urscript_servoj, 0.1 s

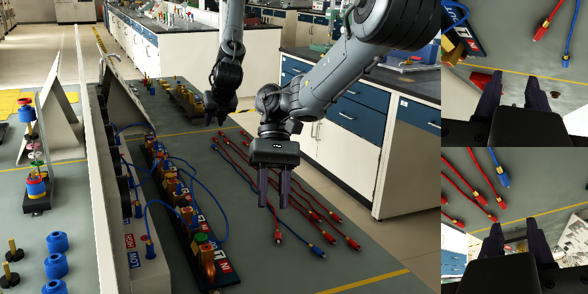R joints 0 39 -71 94 2 -92 -16, 177 -296 85, 2 -59 -80, 100 -6 7, 32. L joints 19 29 -104 89 38 -94 -42, 219 220 88, 25 57 -79, -96 26 -12, 32. Torso joints 737. Base. Camera 535 837 493, -29 -87 -39, -95 32 0
servoj([0.0020, 0.6792, -1.2344, 1.6490, 0.0365, -1.6035, -0.2819]) # right
rq_move(168) # right
servoj([0.3396, 0.5078, -1.8229, 1.5475, 0.6620, -1.6471, -0.7416]) # left
rq_move(167) # left
set_torso([0.737])
set_base([0.000, 0.000, 0.0000])

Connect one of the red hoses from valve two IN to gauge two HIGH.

servoj([0.0334, 0.6817, -1.3076, 1.5722, 0.0171, -1.6297, -0.2724]) # right
servoj([0.3415, 0.4252, -1.8816, 1.4387, 0.6071, -1.7007, -0.7502]) # left
set_base([0.000, 0.000, -0.0004])
